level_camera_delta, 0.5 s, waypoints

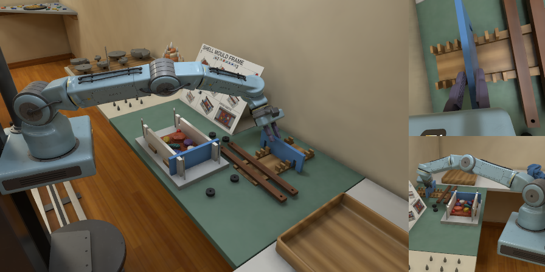R 248 576 872, 39 77 -51, -83 6 -55, 20. Base. Camera 657, 0 55 84, 100 0 0

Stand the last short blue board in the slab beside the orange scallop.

R500506500500500500480 B500500500
